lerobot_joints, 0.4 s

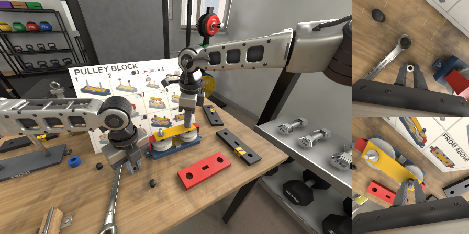R joints 114 14 -114 79 -63 78 161, 490 -45 97, 0 0 -100, 97 -24 0, 18. L joints 92 42 -96 120 88 -85 122, 363 129 13, 0 0 -100, 70 -72 0, 16. Torso joints 229. Base. Head 0 36. Camera 127 0 378, 81 0 -58, -1 -100 0
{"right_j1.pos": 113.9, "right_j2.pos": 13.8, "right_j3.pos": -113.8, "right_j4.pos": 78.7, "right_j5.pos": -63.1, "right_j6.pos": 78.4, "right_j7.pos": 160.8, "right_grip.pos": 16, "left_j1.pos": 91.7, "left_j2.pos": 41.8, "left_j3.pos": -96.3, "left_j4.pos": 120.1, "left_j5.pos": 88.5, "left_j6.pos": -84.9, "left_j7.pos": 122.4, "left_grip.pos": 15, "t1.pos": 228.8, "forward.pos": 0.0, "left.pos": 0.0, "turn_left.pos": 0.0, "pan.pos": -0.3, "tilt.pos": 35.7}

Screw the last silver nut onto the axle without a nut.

{"right_j1.pos": 110.0, "right_j2.pos": 14.9, "right_j3.pos": -108.0, "right_j4.pos": 78.1, "right_j5.pos": -68.0, "right_j6.pos": 82.4, "right_j7.pos": 114.2, "right_grip.pos": 28, "left_j1.pos": 91.7, "left_j2.pos": 41.8, "left_j3.pos": -96.3, "left_j4.pos": 120.1, "left_j5.pos": 88.5, "left_j6.pos": -84.9, "left_j7.pos": 122.4, "left_grip.pos": 0, "t1.pos": 228.9, "forward.pos": -0.2, "left.pos": 0.0, "turn_left.pos": 0.0, "pan.pos": -0.2, "tilt.pos": 35.6}
